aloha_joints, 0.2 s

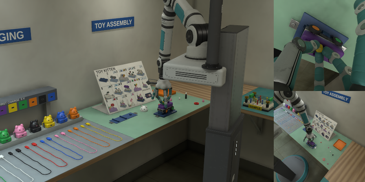R joints 41 55 117 -1 9 87, 369 -270 83, -1 0 -100, -61 -79 0, 9, tips 0 -12 146, 89 -29 145, 8 10 147, -8 10 147, -89 -29 145. Torso joints 871. Base. Camera -467 1634 811, 45 -84 -30, -88 -48 0
[0.717, 0.958, 2.034, -0.013, 0.154, 1.523, 0.06, 0.000, -0.012, 0.146, 0.089, -0.029, 0.145, 0.008, 0.010, 0.147, -0.008, 0.010, 0.147, -0.089, -0.029, 0.145, 0.871, 0.000, 0.000, 0.000]

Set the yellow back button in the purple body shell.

[0.717, 0.957, 2.034, -0.013, 0.154, 1.523, 0.00, 0.000, -0.008, 0.144, 0.089, -0.029, 0.145, 0.006, 0.006, 0.145, -0.005, 0.007, 0.145, -0.089, -0.029, 0.145, 0.871, 0.000, 0.000, 0.000]
